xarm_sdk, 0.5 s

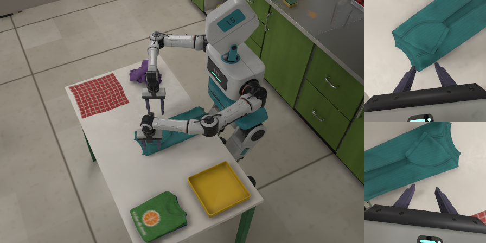R 465 -125 870, 3 12 -99, 88 -48 -3, 67. L 584 85 860, -8 -13 -99, -90 43 1, 65. Base. Camera 987 1259 2557, -29 -57 -77, -89 46 -1
right.set_servo_cartesian([464.5, -124.7, 870.1, -178.2, -7.2, 61.1])
right.set_gripper_position(446)
left.set_servo_cartesian([584.0, 84.5, 859.9, 179.2, -8.6, -115.6])
left.set_gripper_position(431)
base.move(0.0, 0.0, 0.0)

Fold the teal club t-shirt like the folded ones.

right.set_servo_cartesian([530.6, -114.5, 860.2, -176.4, -10.4, 74.4])
right.set_gripper_position(362)
left.set_servo_cartesian([593.5, 83.8, 852.8, 177.2, -11.7, -102.5])
left.set_gripper_position(353)
base.move(-0.1, 0.0, 0.0)
